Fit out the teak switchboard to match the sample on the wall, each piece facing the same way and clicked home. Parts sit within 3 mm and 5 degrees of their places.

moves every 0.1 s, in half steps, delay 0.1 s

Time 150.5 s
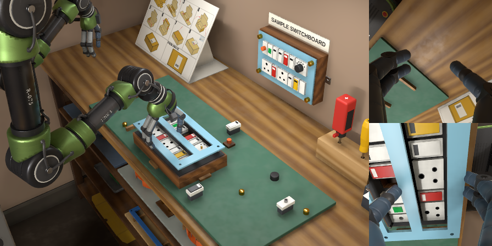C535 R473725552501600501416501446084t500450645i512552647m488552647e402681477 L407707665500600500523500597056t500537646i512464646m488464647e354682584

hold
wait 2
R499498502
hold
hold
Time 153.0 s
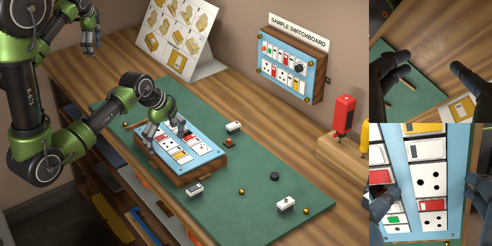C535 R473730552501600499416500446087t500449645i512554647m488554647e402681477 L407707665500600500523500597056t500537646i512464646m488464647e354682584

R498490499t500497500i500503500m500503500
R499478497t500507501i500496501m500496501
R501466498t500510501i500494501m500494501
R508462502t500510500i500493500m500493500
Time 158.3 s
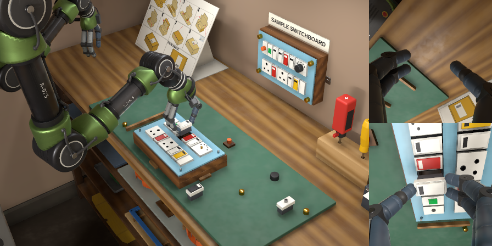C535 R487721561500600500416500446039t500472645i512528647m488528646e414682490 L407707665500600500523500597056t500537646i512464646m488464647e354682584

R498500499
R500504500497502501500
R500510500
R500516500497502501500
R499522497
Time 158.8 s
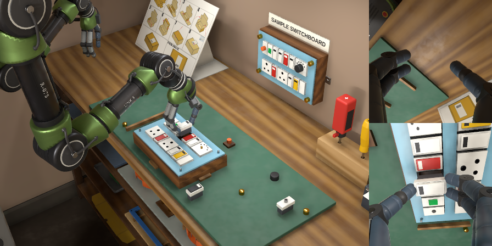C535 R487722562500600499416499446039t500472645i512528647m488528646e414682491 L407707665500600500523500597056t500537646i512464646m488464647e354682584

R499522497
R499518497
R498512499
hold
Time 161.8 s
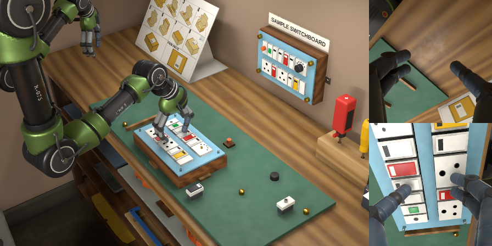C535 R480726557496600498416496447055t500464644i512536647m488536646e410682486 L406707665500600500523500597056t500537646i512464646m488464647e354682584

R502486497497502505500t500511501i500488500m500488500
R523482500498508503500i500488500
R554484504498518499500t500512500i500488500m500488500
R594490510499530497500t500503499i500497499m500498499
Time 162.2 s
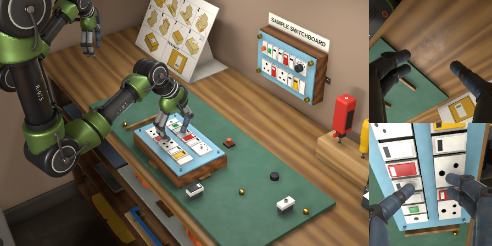C535 R482724557495600497414494449035t500473645i512526647m488526646e412682488 L407707665500600500523500597056t500537646i512464646m488464647e354682584

R627494514501540494500t500512496i500490497m500491497
R650496518501546494500t500503500i500499500m500499500
R655500518502548492500t500510497i500492498m500492498
R644512517502544492500t500498502i500500502m500501502
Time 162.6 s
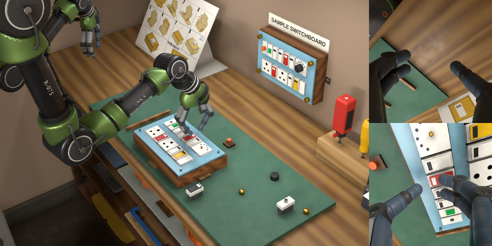C535 R499724559496600498406496465021t500481643i512519645m488520645e421681496 L407707665500600500523500597056t500537646i512464646m488464647e354682584

R618524513502538492500t500504499i500496499m500497500
R578524507501524494500t500513495i500490497m500490497
R540516503t500501500i500498500m500499500
Rt500494503i500504502m500503502
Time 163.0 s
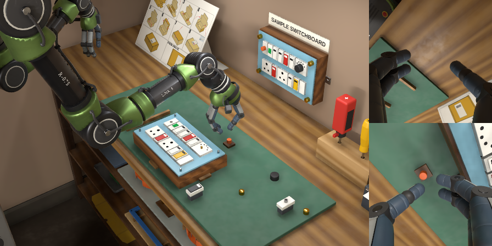C535 R521727562499600500401499488006t500489641i512512644m488514644e436676507 L407707665500600500523500597056t500537646i512464646m488464647e353682584

R501502498501502498500
R498500499
Rm500501500
hold
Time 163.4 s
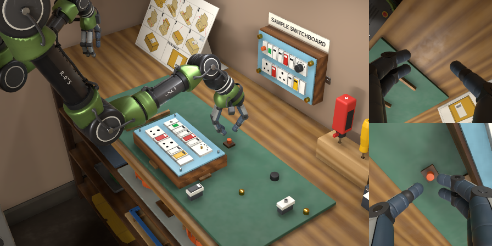C535 R522728562500600500401500489020t500480646i512518647m488519647e436676507 L407707665500600500523500597056t500537646i512464646m488464647e353682584

Ri500501500
R498504499
R500510500
R501526498
R503542499
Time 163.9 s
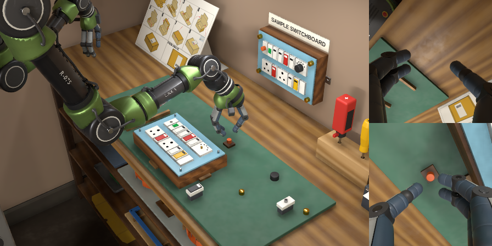C535 R522729562500600500401500489021t500480646i512519647m488519646e436676507 L407707665500600500523500597056t500537646i512464646m488464647e354682584

R501548498
R501542498
R499528497t500505500i500495500m500495500
R498514499
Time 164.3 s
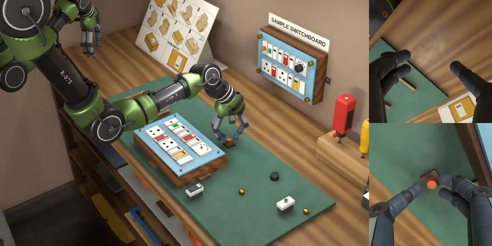C535 R522736562500600500401500489021t500480646i512519647m488519646e437676507 L407707665500600500523500597056t500537646i512464646m488464647e354682584

R498506499t500505500i500495500m500495500
Rt500505500i500495500m500495500
Rt500505500i500495500m500495500
Rt500505500i500495500m500495500
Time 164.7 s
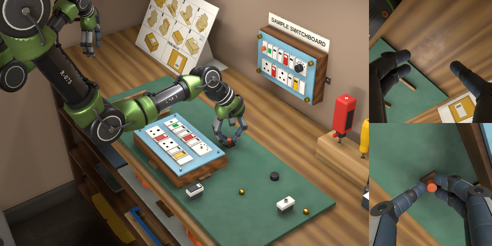C535 R522738562500600500401500489009t500487646i512513647m488513647e437676507 L407707665500600500523500597056t500537646i512464646m488464647e353682584

Rt500501500i500494500m500495500
Rt500504498i500497499m500498499
R498498499t500509496i500494497m500495497
R498490499t500514494i500492496m500492496
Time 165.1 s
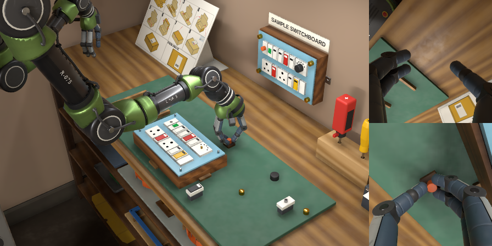C535 R522738562500600500401500489004t500489646i512510647m488510647e437676507 L407707665500600500523500597056t500537646i512464646m488464647e353682584

R498478499t500513494i500491496m500491496
R489464503i500490495m500490496
R473452507
R434434521500502500500
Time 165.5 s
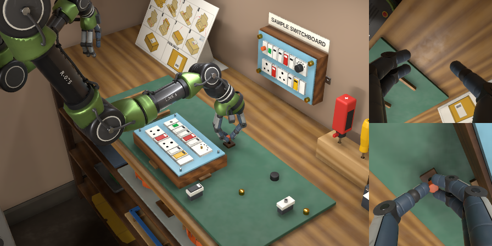C535 R521733563500600500401500489002t500490645i512510646m488510646e435676507 L407707665500600500523500597056t500537646i512464646m488464647e354682584

R398420534500504500500i500490496
R365432545500506500500
R351456550500506500500
R345482552500506500500
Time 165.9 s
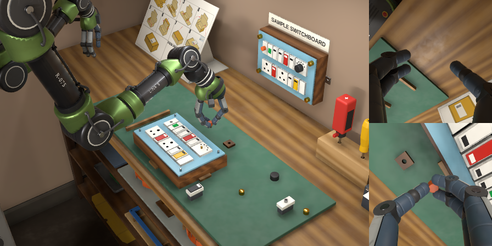C535 R505723568501600500400501491002t500491645i512510646m488510646e429678505 L407707665500600500523500597056t500537646i512464646m488464647e353682584

R351494550
R375500541499504502500
R405500529
R445500518
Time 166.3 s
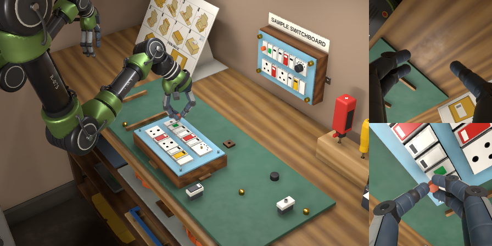C535 R482722576501600500400501494002t500491645i512510646m488510646e420680502 L407707665500600500523500597056t500537646i512464646m488464647e354682584

R473500507501502503500
hold
hold
hold
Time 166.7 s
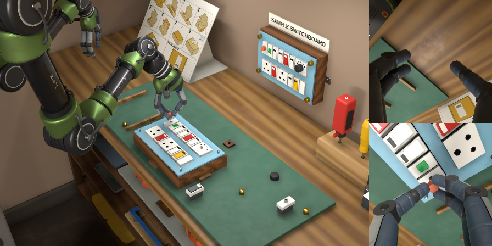C535 R477722578500600500400500495002t500491645i512510646m488510646e419680502 L407707665500600500523500597056t500537646i512464646m488464647e354682584

R501500498500500507500
R505500499499500513500
R505504499499500518500
R507510497500500516500
R504516498
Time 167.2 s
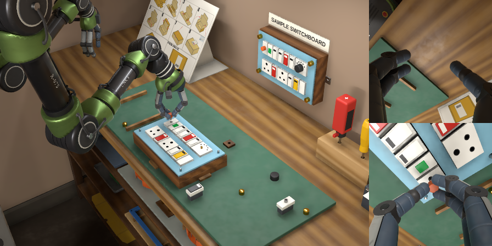C535 R478722578493600500400493495002t500491645i512510646m488510646e421680504 L407707665500600500523500597056t500537646i512464646m488464647e354682584

R501520498
R499516497
R498510499
hold
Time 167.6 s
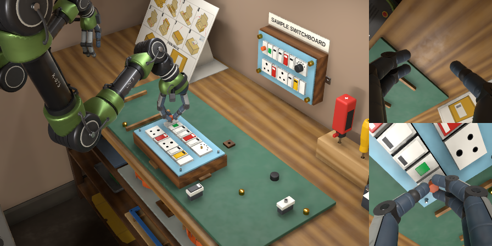C535 R478725578490599500401490495002t500491644i512510646m488510646e421679504 L407707665500600500523500597056t500537646i512464646m488464647e354682584

hold
R499504497
hold
hold
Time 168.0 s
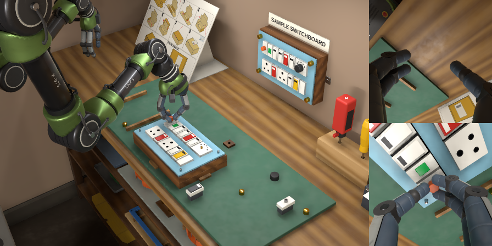C535 R478725578490599500401490495002t500491644i512510646m488509646e421679504 L407707665500600500523500597056t500537646i512464646m488464647e354682584

R498506496t500517492i500483492m500485493
R498510496t500525486i500477488m500478489
R498516496t500525485i500476488
R498520496t500526484i500478489
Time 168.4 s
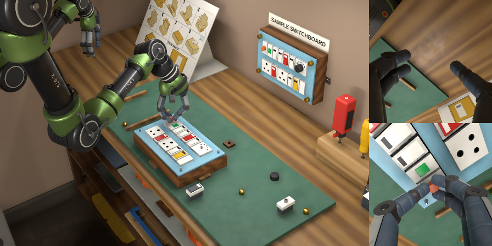C535 R478726578490599500401490495000t500492644i512509646m488508646e421680504 L407707665500600500523500597056t500537646i512464646m488464647e354682584

R496520495
R496522495
hold
R498514496m500479489
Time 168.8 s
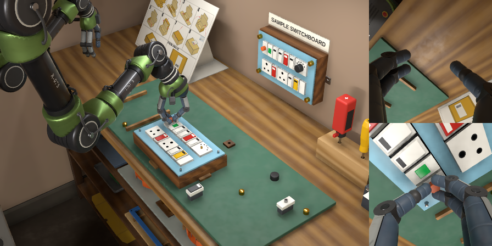C535 R478727578490600500401490495000t500493643i512510646m488509646e421679504 L406707665500600500523500597056t500537646i512464646m488464647e354682584

R498506496499500502500t500516491i500485493m500486493
R496500495t500500499i500499498m500500498
R496498495t500488502i500508500m500509500
Rt500487503i500509501m500510501
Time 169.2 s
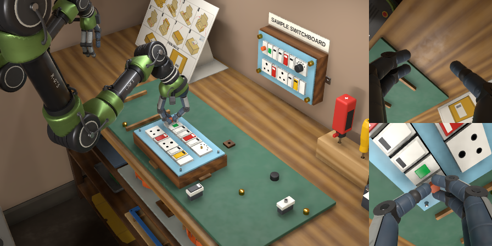C535 R478727578490599500401490495002t500492643i512511646m488510645e421680504 L407707665500600500523500597056t500537646i512464646m488464647e354682584

Rt500486503i500509501m500511502
R498496496t500487503m500506501
R499486497t500488502i500502500m500501500
R499474497t500490502i500499500m500499500
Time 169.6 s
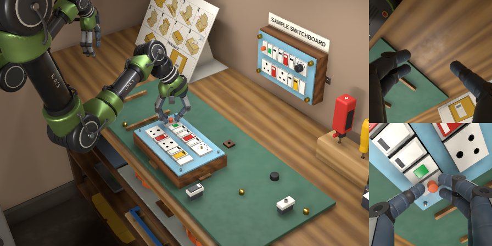C535 R477727578490599500401490495020t500482644i512520647m488520647e421680504 L406707665500600500523500597056t500537646i512464646m488464647e354682584

R489472498501500494500t500496501
R476474497500500488500t500504500i500499500
R464484497500500484500t500506499
R462492498500500484500
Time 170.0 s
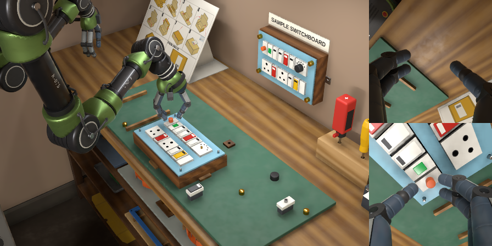C535 R476723578493600500400493495026t500476646i512519646m488519647e419680502 L407707665500600500523500597056t500537646i512464646m488464647e354682584

R473508498500500488500
R485520498
R496526500t500501500
R498524499
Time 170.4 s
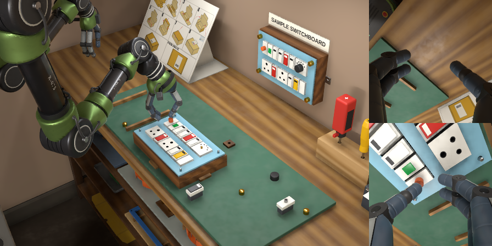C535 R472724578500600500400500495022t500479645i512519646m488519647e417681500 L406707665500600500523500597056t500537646i512464646m488464647e354682584

R498520496500500500500
Rt500500501
R495518497t500499502
hold
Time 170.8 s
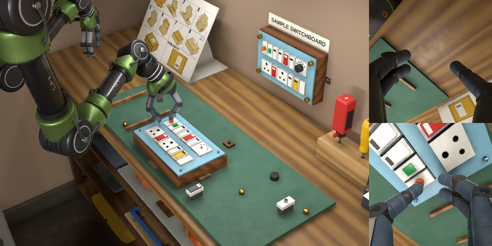C535 R472724578502600500400502495021t500481644i512519646m488519647e417681500 L407707665500600500523500597056t500537646i512464646m488464647e354682584

hold
R495502497t500498502
R491488499
R474484508500498504500t500498502
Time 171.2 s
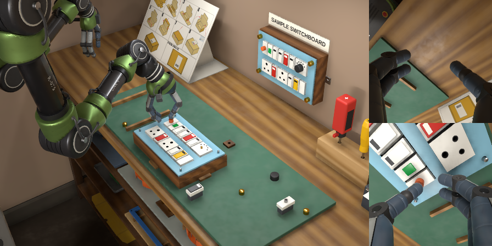C535 R472724578502600500400502495022t500480645i512519646m488519647e416681500 L407707665500600500523500597056t500537646i512464646m488464647e354682584

R450486521
R412490538501496503500t500500499
R380496552500494500500t500501499
R361500564500492500500
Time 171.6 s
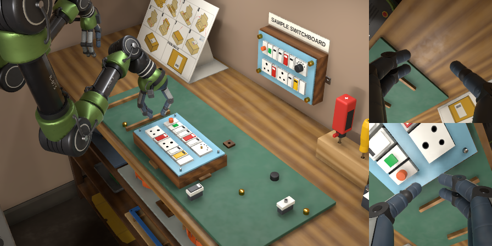C535 R460722583500600500400500493023t500479646i512519646m488519647e415681501 L407707665500600500523500597056t500537646i512464646m488464647e354682584

R359508564500492500500
R380524556
R410538541501496503500
R446534524
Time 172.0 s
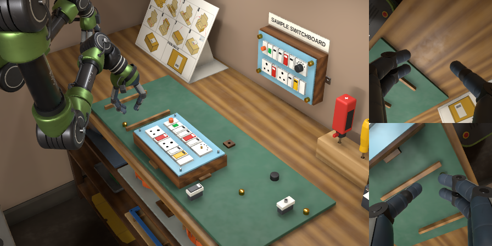C535 R441724592501600500401501490023t500479646i512519646m488519647e413680505 L406707665500600500523500597056t500537646i512464646m488464647e354682584

R473520510
hold
hold
R499500497
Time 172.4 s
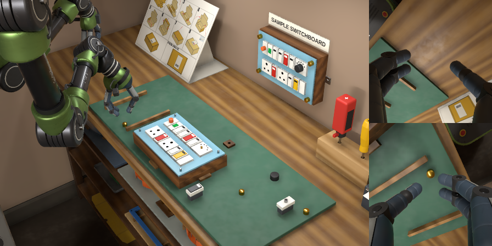C535 R436728595500600500401500489023t500479646i512519646m488519647e412680507 L407707665500600500523500597056t500537646i512464646m488464647e354682584

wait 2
R501508498
R502518497
R504536498
R502550497
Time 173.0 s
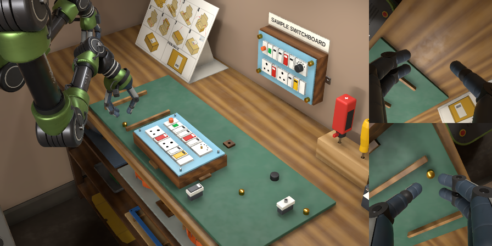C535 R437730595500600500401500489023t500479646i512519646m488519647e412680507 L407707665500600500523500597056t500537646i512464646m488464647e354682584

R501558498
R499552497
R499536497
R499518497t500505500i500496500m500496500
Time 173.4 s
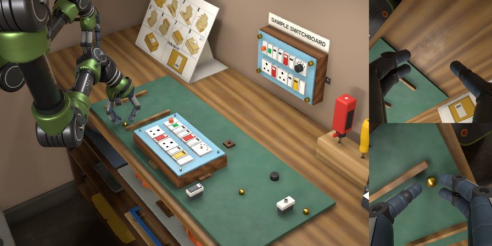C535 R437739595500600500401500489023t500479646i512519646m488519647e412680507 L407707665500600500523500597056t500537646i512464646m488464647e354682584

R499508497t500506500i500495500m500495500
Rt500506500m500495500
Rt500506500i500495500m500495500
R499502497t500506500i500495500m500495500
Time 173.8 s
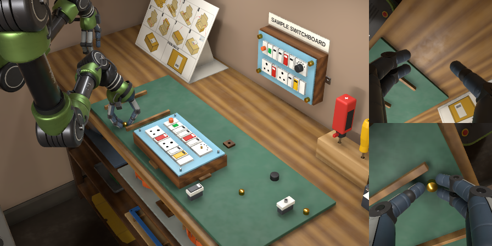C535 R437740595500600500401500489014t500484646i512515647m488515647e412680507 L407707665500600500523500597056t500537646i512464646m488464647e354682584

Rt500506499i500495500m500495500
Rt500502499i500498500m500495500
Rt500504498i500498499m500498499
Rt500508497i500495498m500496498
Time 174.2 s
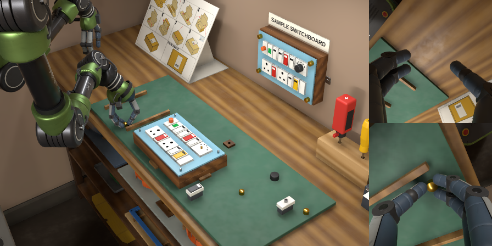C535 R437740595500600500401500489008t500487646i512512647m488511647e412680507 L407707665500600500523500597056t500537646i512464646m488464647e354682584

R498494496t500513495i500492497m500493497
R499476497t500514494i500491496m500492496
R509448496500504500500t500512495i500490496
R525414494500510500500m500491496
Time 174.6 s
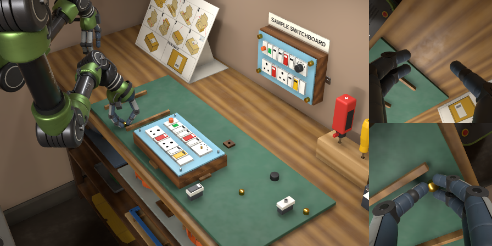C535 R437739595500600500401500489004t500489645i512512647m488510646e412680507 L407707665500600500523500597056t500537646i512464646m488464647e354682584

R558408488500522500500m500492497
R599426483500538500500
R633456477500550500500
R651480474500558500500
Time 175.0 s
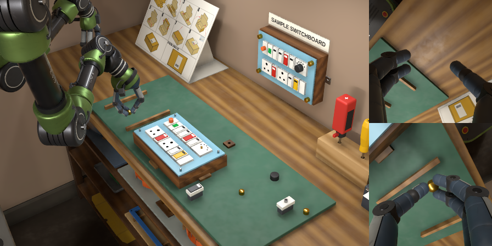C535 R448726593500600500400500503004t500489645i512512647m488510646e415679510 L406707665500600500523500597056t500537646i512464646m488464647e354682584

R655492472498560499500
R648496472498558499500
R621498477498548499500
R580498483500532500500
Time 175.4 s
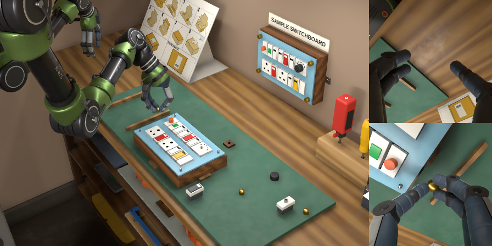C535 R470724590499600500405499532004t500489645i512512647m488510646e421677515 L407707665500600500523500597056t500537646i512464646m488464647e354682584

R541498490
hold
R502498497499502497500
hold
